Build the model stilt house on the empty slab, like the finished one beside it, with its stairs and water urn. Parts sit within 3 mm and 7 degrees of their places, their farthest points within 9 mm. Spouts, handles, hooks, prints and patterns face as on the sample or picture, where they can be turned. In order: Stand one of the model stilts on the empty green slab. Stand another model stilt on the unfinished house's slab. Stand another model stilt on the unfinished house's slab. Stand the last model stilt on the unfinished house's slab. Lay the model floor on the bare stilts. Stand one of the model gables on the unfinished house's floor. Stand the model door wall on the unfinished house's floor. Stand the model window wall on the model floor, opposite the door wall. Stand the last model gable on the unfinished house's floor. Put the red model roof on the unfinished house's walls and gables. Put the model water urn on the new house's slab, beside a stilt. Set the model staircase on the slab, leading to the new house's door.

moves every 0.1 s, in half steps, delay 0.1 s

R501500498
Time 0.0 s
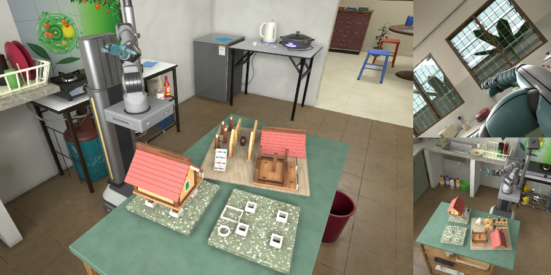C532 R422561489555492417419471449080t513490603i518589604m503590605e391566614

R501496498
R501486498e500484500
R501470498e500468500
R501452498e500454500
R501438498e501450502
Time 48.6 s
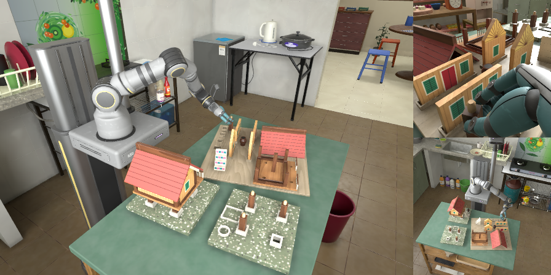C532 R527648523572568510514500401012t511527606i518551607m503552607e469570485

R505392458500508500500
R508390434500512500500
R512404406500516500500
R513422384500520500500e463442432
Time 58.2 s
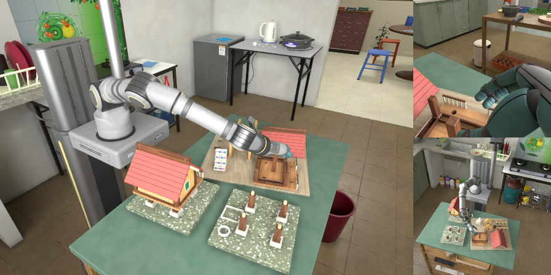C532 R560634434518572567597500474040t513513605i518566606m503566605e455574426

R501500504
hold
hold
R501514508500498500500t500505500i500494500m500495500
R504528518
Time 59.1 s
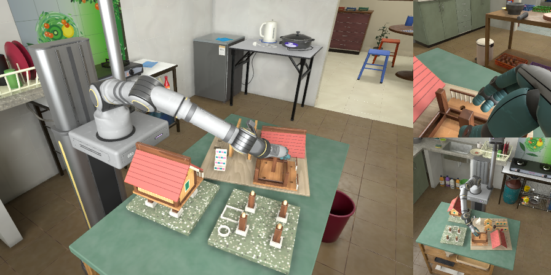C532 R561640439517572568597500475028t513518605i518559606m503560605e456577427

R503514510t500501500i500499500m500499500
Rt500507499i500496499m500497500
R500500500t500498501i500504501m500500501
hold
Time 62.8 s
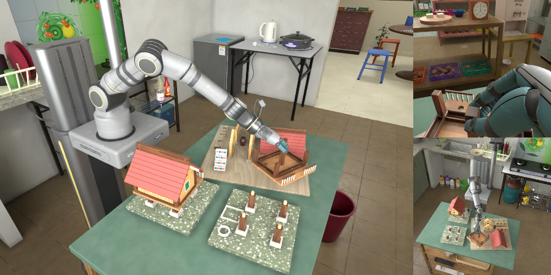C532 R566631437565572525536500407009t511528605i518549607m503550607e459557448

R497502509500550500500
R497502511500550500500
R496502514500550500500
R497504516500548500500
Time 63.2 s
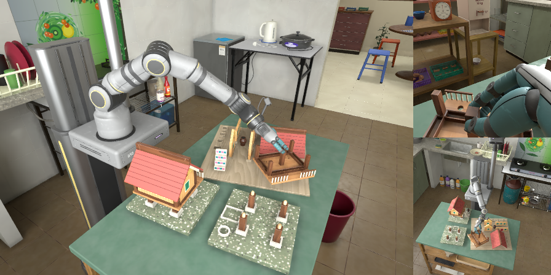C532 R566632438569572506509500400009t511528605i518549607m503550607e463560454

R495506518500546500500
R492510521501540502500
R490512522501532502500
R490516520500522500500
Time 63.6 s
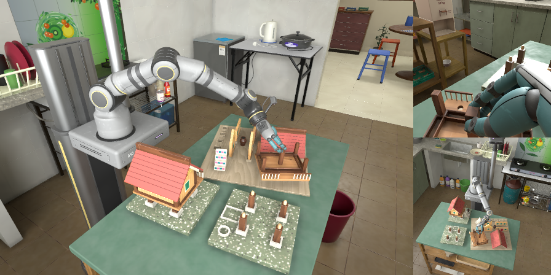C532 R566633440569572489485500401009t511528605i518549607m503550607e468566459

R492518515
R494514508
R497508503500502500500
hold
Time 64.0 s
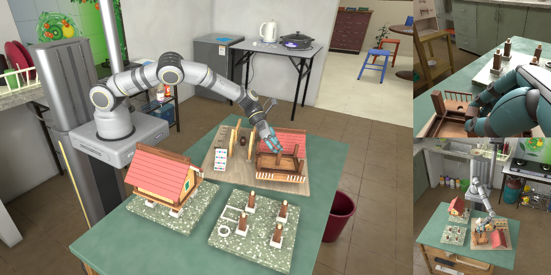C532 R565636443567572481472500404009t511528605i518549607m503550607e470570462

hold
hold
hold
hold
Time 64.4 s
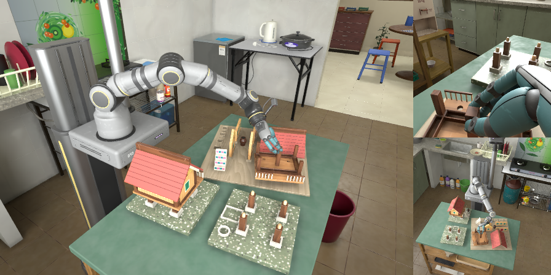C532 R565636444567572480472500404009t511528605i518549607m503550607e470570463

hold
hold
R499496496
hold
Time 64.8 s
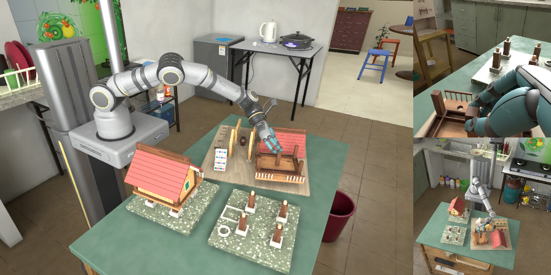C532 R565636444567572480472500404009t511528605i518549607m503550607e470570462

hold
R497498499499506498500
R498500501499512498500
R496504501499518496500
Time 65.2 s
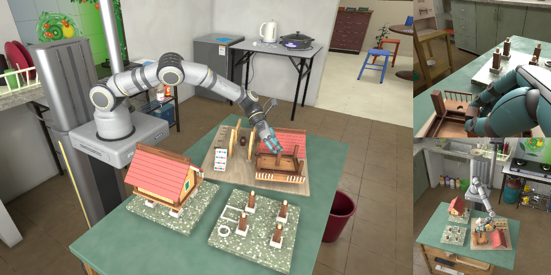C532 R565636443567572480471500404009t511528605i518549607m503550607e470570462

R498504501501522496500
R498504501501520496500
R498504501501516496500
R498508501499510498500
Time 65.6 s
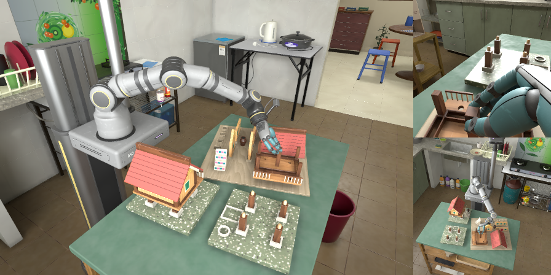C532 R564637443565570473461501408009t511528605i518549607m503550607e472575465

R498514501
R498518501500502500500
R499520498
R499518496
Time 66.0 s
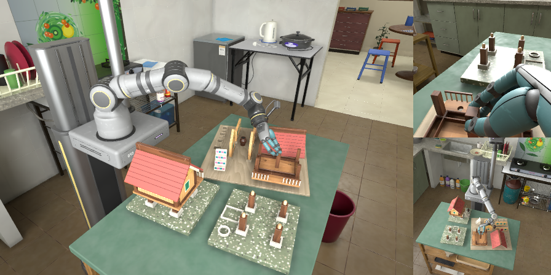C532 R564639444565570470457501410009t511528605i518549607m503550607e473578466

R499516498
R497510499
hold
hold
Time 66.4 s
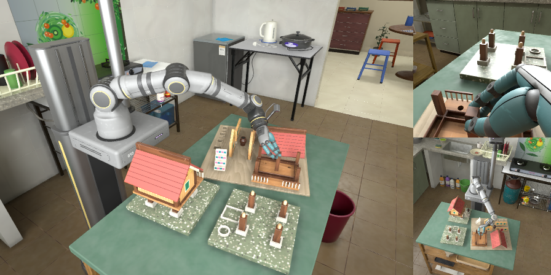C532 R564642444565570470457501410009t511528605i518549607m503550607e474580467

hold
Rt499504499i500496499m500495498
R499496498t500501500i500499500m500498500
R499494498t500499500i500501500m500501500
Ri500502500m500502500
R499494498t500499500i500502500
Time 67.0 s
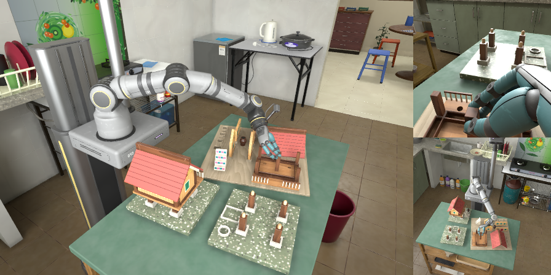C532 R564642444565570470457501410011t510526606i518549607m503551607e474580466

R497494499t500498500i500503500m500503500
R488482502t501495499i500507499m500505499
R477470507t502492499i499510499m500509499
R471458509500498500500t502488499i500513499m500512499
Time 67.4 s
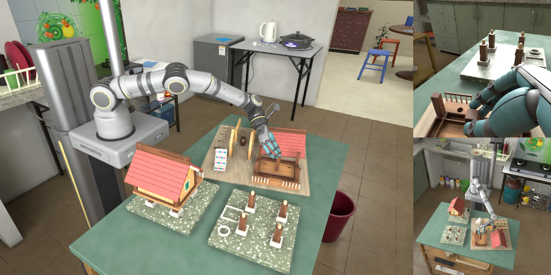C532 R564641444565570470457501410016t510524605i518552607m503554607e473579466

R472452505500492500500i500511499m500510499
R482458497500482500500t501494500
R493468490500470500500i500503500
R498478486500458500500
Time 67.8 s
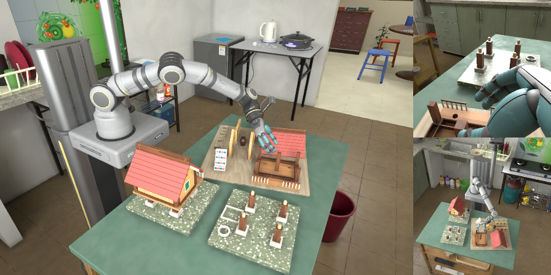C532 R560634445566570472461501408040t512513605i518565605m503565605e470569464

R499484484501452497500
R500488485501450497500i500499500
R500490485501450497500t500501500
R502492487500450500500
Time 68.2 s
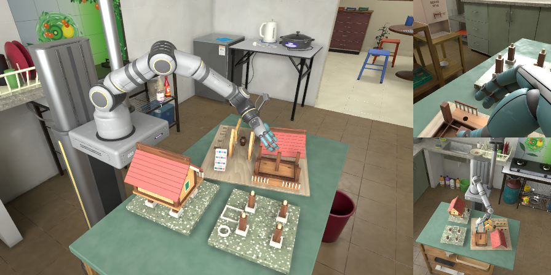C532 R560631444571569487481501402041t513512605i518567606m503566605e464559459

R501492485500450500500
R502494487500448500500
R501494485501448497500
R502496487501450497500
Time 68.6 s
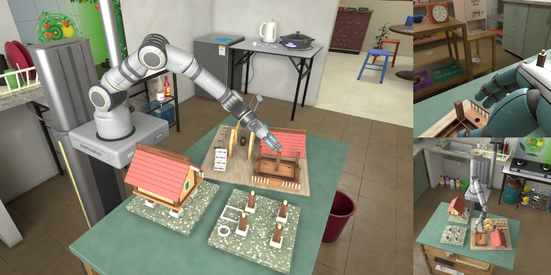C532 R561630442572569508510501401040t513513605i518566606m503566605e459554454

R503496484502450499500
R504498486502450499500
R504498486500448500500
R505500488501448497500
